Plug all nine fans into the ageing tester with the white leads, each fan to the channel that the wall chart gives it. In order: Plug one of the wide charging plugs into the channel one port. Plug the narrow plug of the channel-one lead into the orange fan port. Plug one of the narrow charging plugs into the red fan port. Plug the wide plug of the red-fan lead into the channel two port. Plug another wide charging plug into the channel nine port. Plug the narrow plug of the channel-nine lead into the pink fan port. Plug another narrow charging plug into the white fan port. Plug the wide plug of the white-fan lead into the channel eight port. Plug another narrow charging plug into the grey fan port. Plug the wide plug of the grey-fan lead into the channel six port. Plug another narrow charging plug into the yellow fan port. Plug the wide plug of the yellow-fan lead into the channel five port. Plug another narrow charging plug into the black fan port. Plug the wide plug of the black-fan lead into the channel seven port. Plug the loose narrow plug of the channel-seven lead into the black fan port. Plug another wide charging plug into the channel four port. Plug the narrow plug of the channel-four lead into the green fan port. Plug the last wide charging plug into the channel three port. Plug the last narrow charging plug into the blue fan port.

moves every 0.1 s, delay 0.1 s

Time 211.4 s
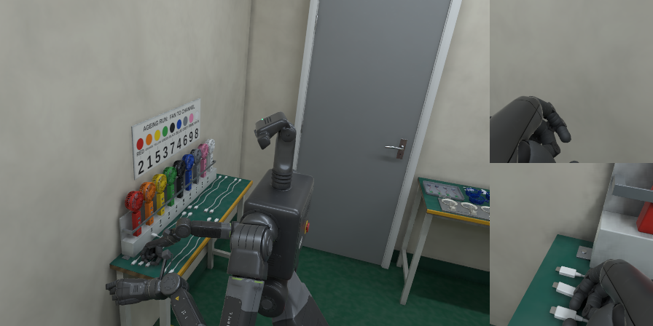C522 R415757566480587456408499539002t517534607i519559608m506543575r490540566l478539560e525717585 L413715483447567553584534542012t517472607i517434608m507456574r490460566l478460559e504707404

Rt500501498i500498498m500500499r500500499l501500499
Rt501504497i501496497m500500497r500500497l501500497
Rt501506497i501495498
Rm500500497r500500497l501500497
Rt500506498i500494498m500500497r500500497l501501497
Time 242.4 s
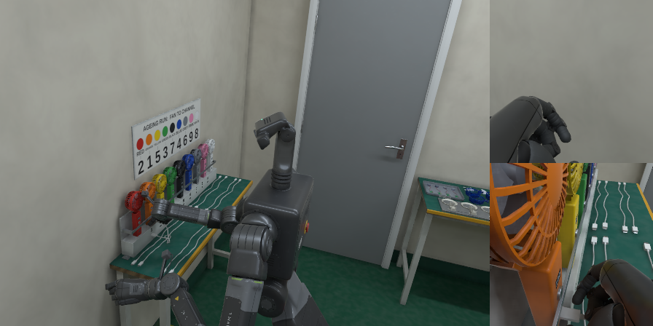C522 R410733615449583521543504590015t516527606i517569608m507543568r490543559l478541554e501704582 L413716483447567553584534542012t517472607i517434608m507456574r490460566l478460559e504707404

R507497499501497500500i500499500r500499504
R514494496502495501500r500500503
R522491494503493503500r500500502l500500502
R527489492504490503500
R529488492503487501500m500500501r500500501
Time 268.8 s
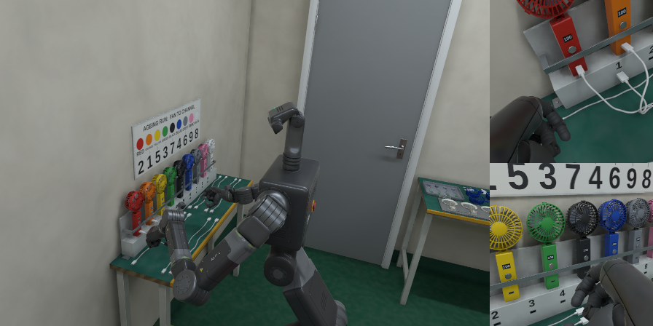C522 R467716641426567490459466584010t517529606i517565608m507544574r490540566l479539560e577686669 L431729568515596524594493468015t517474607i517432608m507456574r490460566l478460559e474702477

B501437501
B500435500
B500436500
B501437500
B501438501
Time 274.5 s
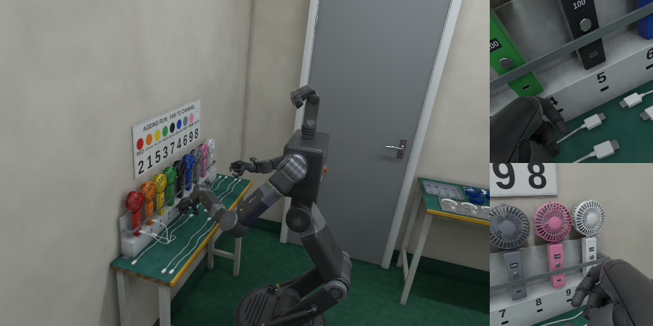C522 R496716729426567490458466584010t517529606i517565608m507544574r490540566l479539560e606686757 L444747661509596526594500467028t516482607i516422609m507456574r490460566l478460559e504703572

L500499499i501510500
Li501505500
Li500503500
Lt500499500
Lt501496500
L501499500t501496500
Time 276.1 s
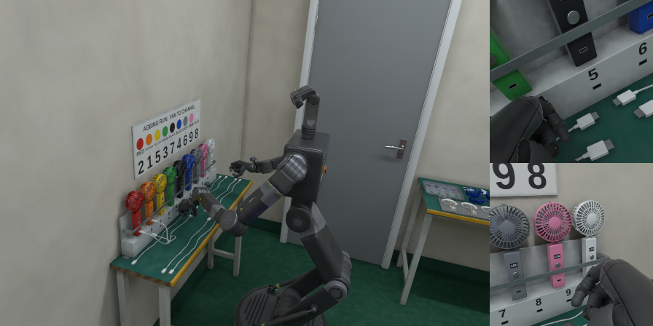C522 R496716729426567490458466584010t517529606i517565608m507544574r490540566l479539560e606686757 L444751663510596525593500462011t517471606i517434607m506456574r490460566l479461560e504704575

L501511502
L502508503
L503505506
L504502508
L504501507
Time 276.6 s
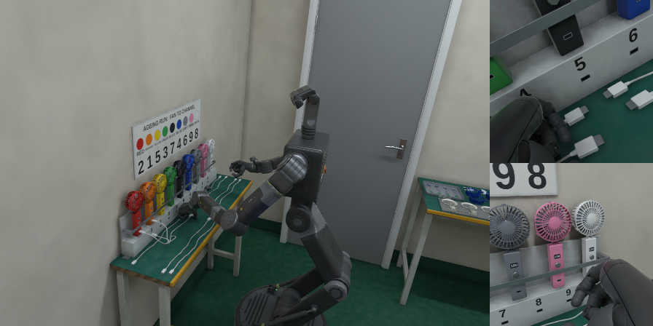C522 R496716729426567490458466584010t517529606i517565608m507544574r490540566l479539560e606686757 L445757666511596525592500460011t517471606i518434608m506456574r490460566l479461560e505705577

L503502506
L502502503
L501502501
Lt501501501
hold
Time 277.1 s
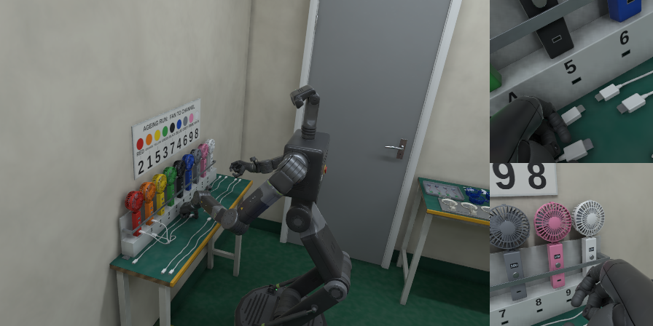C522 R496716729426566490458466584010t517529606i517565608m507544574r490540566l479539560e606686757 L446757669511596525592500460011t517471606i518434608m506456574r490460566l479461560e505705580

hold
Lt500496501i500505500
hold
Li500505500
L500502499t501497500i501505500
Li501505500
Lt500501500i500501499
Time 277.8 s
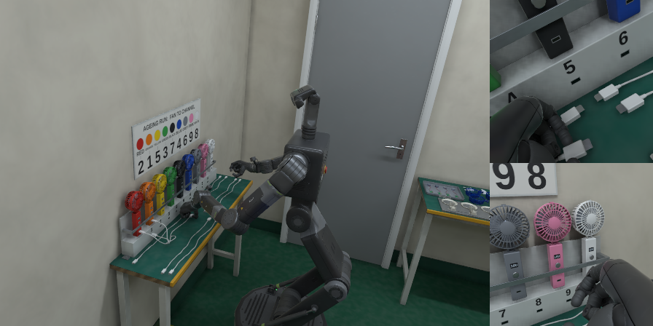C522 R496716729426566490458466584010t517529606i517565608m507544574r490540566l479539560e606686757 L446757669511596525592500460005t517468606i518439608m506457574r490460566l479461560e505705580

Lt500499499i500502498m500500499r500500498l500500499
Lt500495498i500504497m500500497r500500497l500500497
L500498499t500495498i501505498l501500497
L500493499t500494498i501507497m500500497r500500497
L501488498t500495498i501507497m500500497r500500497l501499498
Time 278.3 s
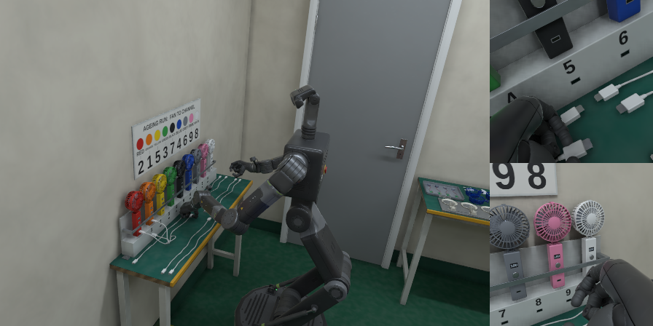C522 R496716729426566490458466584010t517529606i517565608m507544574r490540566l479539560e606686757 L446757669511596525592500460004t518467606i518440607m506456572r490460564l479460557e505705580

L503484496501499500500t500498499i501505498m500500497l500500498
L509485491501496500500t500499499i501504498m500500497r500500497l500500498
L517488485502490501500m500500497r500499498l500500498
L524491479503486502500t500498499l500499498
L528491474504483502500i501505498m500499498r500499499e528516475
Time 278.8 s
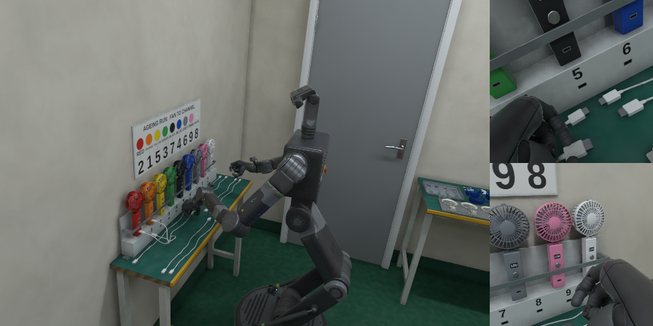C522 R496716729426566490458466584010t517529606i517565608m507544574r490540566l479539560e606686757 L449751666509596527594501466004t518467606i518440608m506456567r490460560l479460554e507707575

L526492472504481502500t500497498i501506497m500499498r500499498l500499498e529514477
L519494472504480502500t500496498m500499498
L511496474504480502500t500495498i501507497r500499498
L504498476504481502500t500495497i501508496m500500499
L499499478504481502500m500500499r499499499
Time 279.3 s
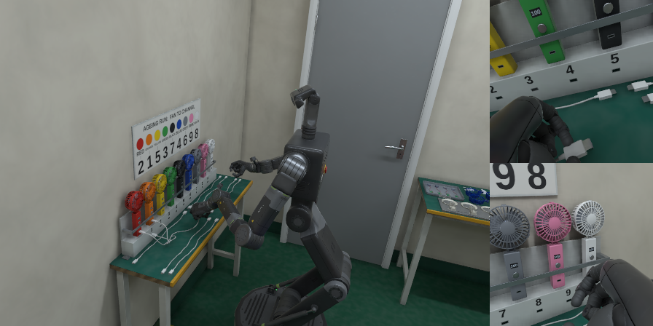C522 R496716729426566490458466584010t517529606i517565608m507544574r490540566l479539560e606686757 L459748653495594535600506498004t518467606i518440608m506455564r490458557l478459552e522714565

L496500478504481502500
L494499478504480502500t500496498i501507497l500499499
L493500479503480503500t500495497i501507496r500499499e513506503
L492500480503481503500i501508496
L491500481504481502500t500496498i501507497
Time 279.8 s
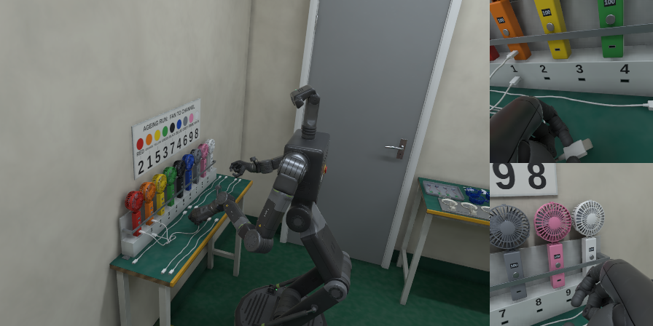C522 R496716729426566490458466584010t517529606i517565608m507544574r490540566l479539560e606686757 L457747642479591537594509532004t518467606i518440608m506455563r490457556l478458551e531718565

L489500483504481502500t500498499i501505498
L488501484504480502500t500499499i501504498m500500501r500501501l501501501
L486500485504481502500m500500502r500501502l501501502
L483500486504481502500
L480500489503481502500e491500518
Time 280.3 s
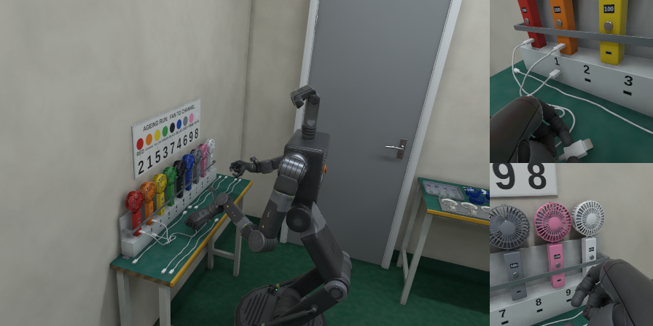C522 R496716729426566490458466584010t517529606i517565608m507544574r490540566l479539560e606686757 L451747633464587533578509562004t518467606i518440608m506455564r490458557l478459552e535721570

L478500491504480502500e483497516
L477500493504480503500e478494515
L478501494504481503500e477492515
L479502494503483502500e479492516
L477502493503485501500e482493517
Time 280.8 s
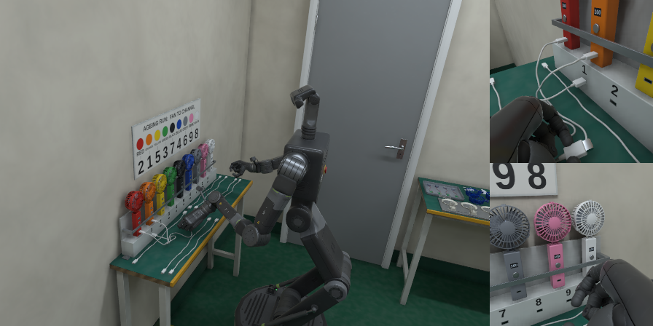C522 R496716729426566490458466584010t517529606i517565608m507544574r490540566l479539560e606686757 L440747629450583525552506585005t518467606i518440608m506455565r490458558l478459552e528719578

L474504494503488501500
L471506495502489501500
L473507495502490501500
L478506496502492501500t500498499m500501501
L486504497501495501500t500497498i501506497m500501500
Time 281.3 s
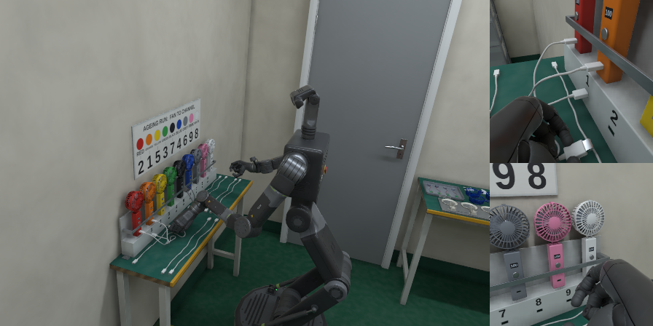C522 R496716729426566490458466584010t517529606i517565608m507544574r490540566l479539560e606686757 L427750626444581516532503595005t518467606i518440608m506455565r490458558l478459552e519715588

L493501498t500498499i501505498m500500499r500500499l500500499
L498499499500499500500t499499499i500504498m500500499l501500500
L500499499r500500501
Lm500500501l500500501
Li501504498
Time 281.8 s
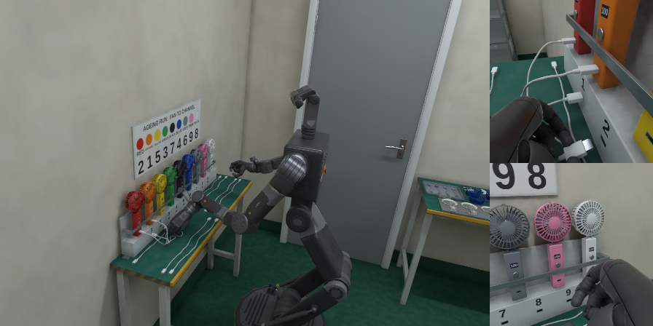C522 R496716729426566490458466584010t517529606i517565608m507544574r490540566l479539560e606686757 L423751626442580514527503596004t517467606i518441608m506456564r490458557l479459552e516713591

hold
L498500499m500500501
L495500500501501500500l501501501
L492499501501502500500m500500502r500501501
L493499501
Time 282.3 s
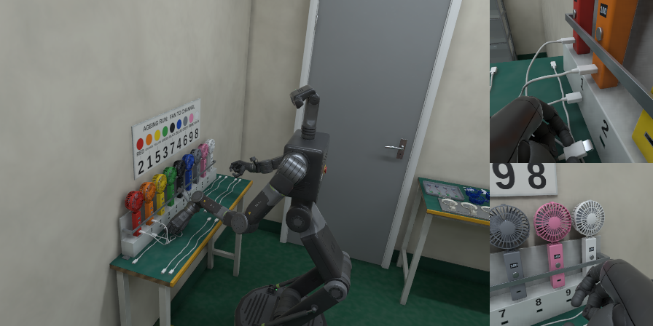C522 R496716729426566490458466584010t517529606i517565608m507544574r490540566l479539560e606686757 L422751626442580515528503596004t517467606i518441608m506456566r490458559l478459553e516713591

L495499500500501500500l500500501
hold
hold
hold
L498499500
L497499500
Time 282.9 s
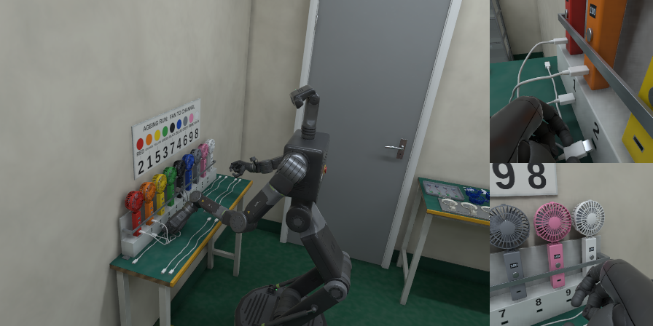C522 R496716729426566490458466584010t517529606i517565608m507544574r490540566l479539560e606686757 L420751626443580516530502596004t517467606i518441608m506456567r490459560l478460554e514712592

L497499500
hold
L499497500
L500495499
L500493499
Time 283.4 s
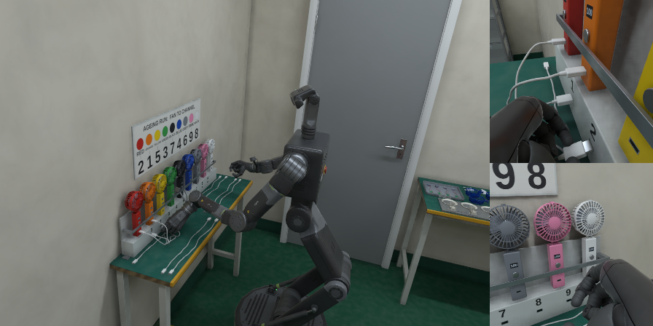C522 R496716729426566490458466584010t517529606i517565608m507544574r490540566l479539560e606686757 L419751627443580516529502596004t517467606i518440608m506456567r490459560l478460554e514711592

L500494499
hold
hold
hold
Lt501496498i501506497r500500501
Lt501493497i501509496m500500499r500499500l500500499
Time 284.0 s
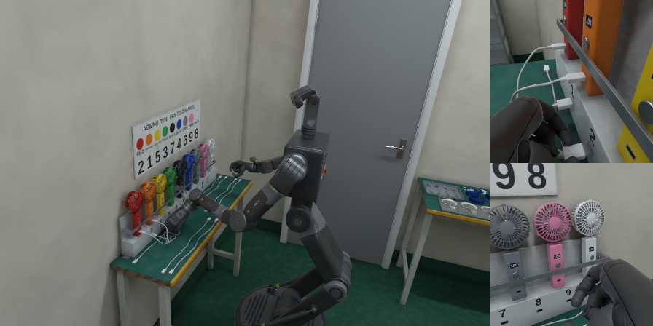C522 R496716729426566490458466584010t517529606i517565608m507544574r490540566l479539560e606686757 L419749627443580516529502596004t517467606i518440608m506456567r490459560l478460554e514711592

L498499500502499500500t502491496i502510495m500500498r500499498l500499498
L497499500503498499500i502511495m500500497
L496498501503497499500t502490495i502512494m500500497r500499497l500499498
L495498502503497499500t502488494i502514492
L494498502504496499500t502485493i503516491m500499499
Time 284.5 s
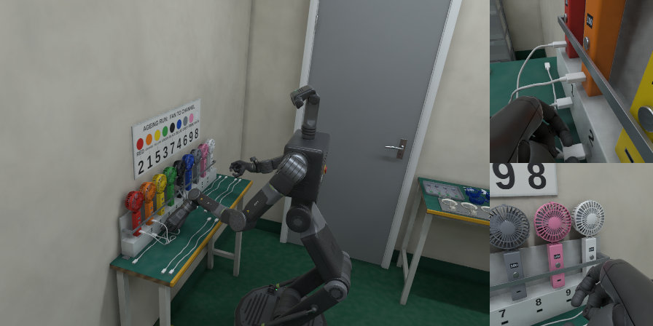C522 R496716729426566490458466584010t517529606i517565608m507544574r490540566l479539560e606686757 L418749627443581517527499596004t517467606i518441609m506456564r490458558l478459552e513711593

L494498501504497499500t503484491i504517489m500499499
L495499501502498500500t504482490i504519488
Lt505480489i504521486l500500499
hold
Lr499500499
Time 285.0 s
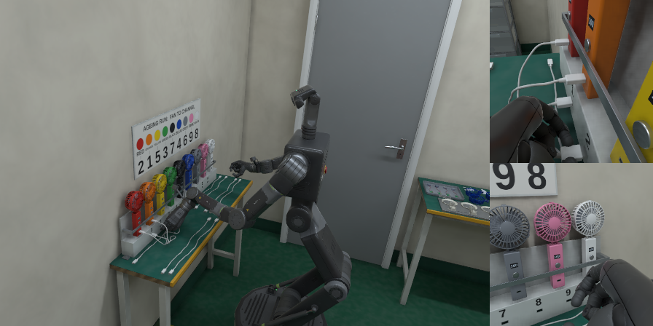C522 R496716729426566490458466584010t517529606i517565608m507544574r490540566l479539560e606686757 L418748627443580517523496597004t514467606i518440609m506455563r490457556l478458551e512710595

hold
L496500501
L495500502501499500500
L493499503501498500500
L492499503
L492499503500498500500
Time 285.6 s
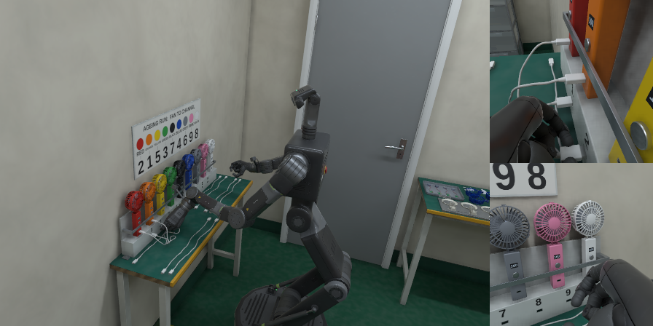C522 R496716729426566490458466584010t517529606i517565608m507544574r490540566l479539560e606686757 L417749627443580516521495598004t514466606i518440609m506455563r489457556l478458551e512709596

L491499503
L492499503500499500500
hold
hold
L493498502500500501500
L492498503
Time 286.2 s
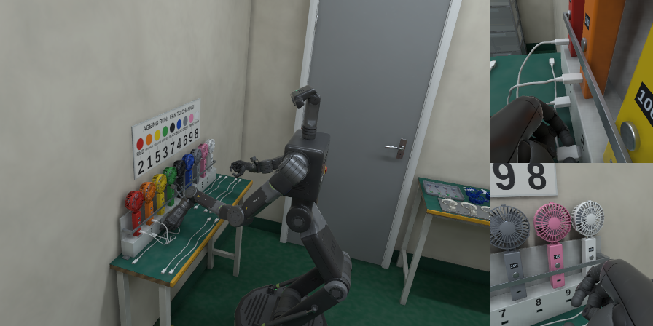C522 R497716729426566490458466584010t517529606i517565608m507544574r490540566l479539560e606686757 L416749628443581515519496598004t513466606i518440609m506455563r489457556l478458551e510708598

L491498503499500501500
L490498503
hold
hold
hold
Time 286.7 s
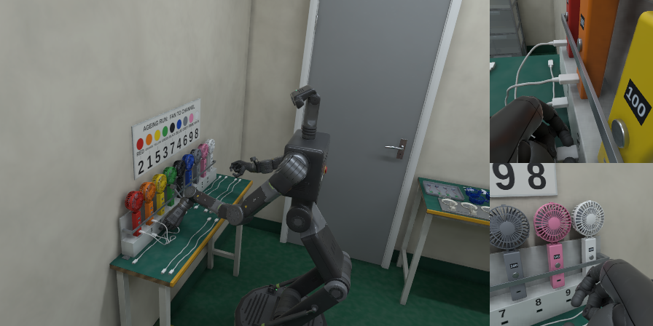C522 R497716729426566490458466584010t517529606i517565608m507544574r490540566l479539560e606686757 L415749628442581513519497598004t514466606i518440609m506455563r489457556l478458551e510707599

hold
L493498503
hold
L495498502499502501500
L498498500498503501500
L501498499498504501500
L503499499498504501500
hold
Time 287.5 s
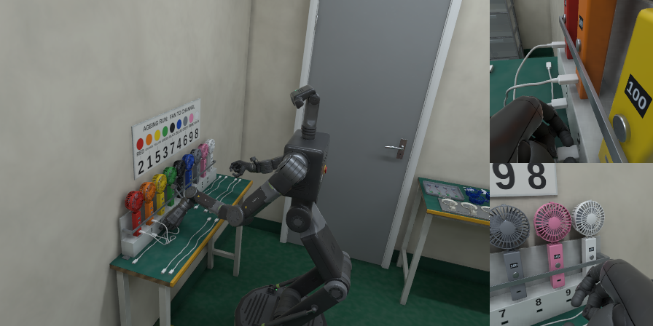C522 R496716729426566490458466584010t517529606i517565608m507544574r490540566l479539560e606686757 L415749628442580513522499598004t514466606i518440609m506455563r489457556l478458551e511708598

L500499500
hold
hold
hold
Rt500498500i500501499
Lt504485492i504515489m500501502r500500502l501500501
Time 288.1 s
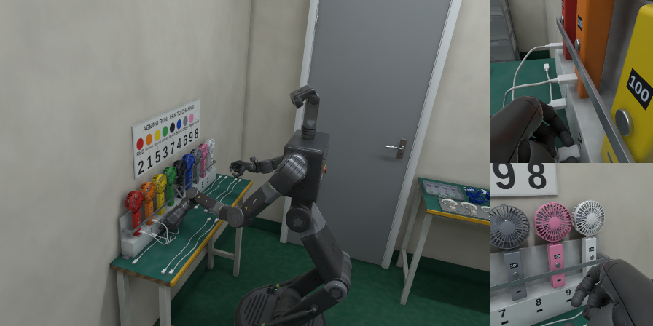C522 R496716729426566490458466584010t517529606i517565608m507544574r490540566l479539560e606686757 L416749628442580514524501597004t515467606i518441609m506455563r489457556l478458551e511709597

Lt503496497i501503495m500502507r501501503l501502505
Lt502504501i500495498m500500508r501502508l501503506
Lt502506502i499493499m500500506r500501505l500501505
Lt501507503i499494500m500500505l500500502
Lt500503500r500500502l501500502
Li500499500r500500502l501500502
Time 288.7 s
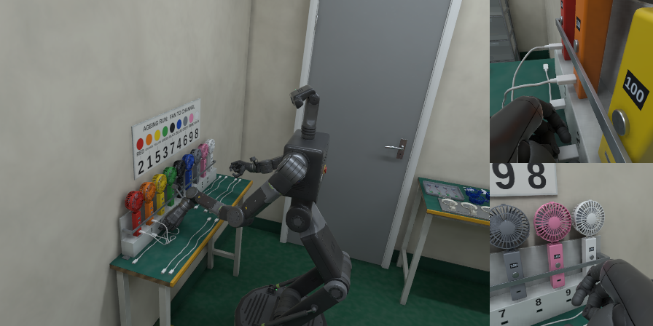C522 R496716729426566490458466584012t517528606i517566607m507544574r490540566l479539560e606686757 L415748628442580514524501597011t517472607i517434608m506456572r490459563l478461557e511709597

L501500498t500500498i500501500m500500501r500500502
L506497496500502500500t500500499r500500502l500500502e503504490
L513494494500504500500r500501501l500500501e508508482
L520491492501506500500r500501501
L525488490501508499500e516513469
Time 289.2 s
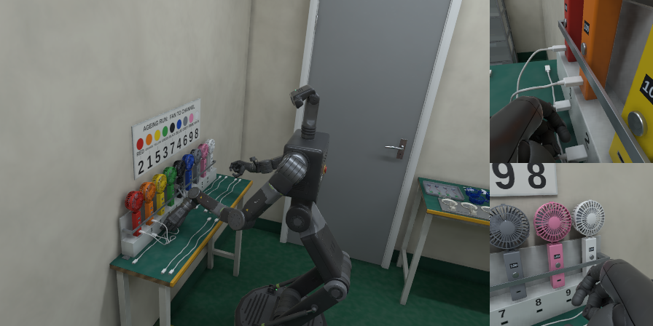C522 R496716729426567490458466584012t517528606i517566607m507544574r490540566l479539560e606686757 L419747627442580516527501596012t517472606i517434608m506456574r490459566l479461560e512710594

L526487489500511498500e515511463
L526487489499515498500
L526486490498518497500
L526485490498519497500
R498500496501498498500 L525482489499519498500
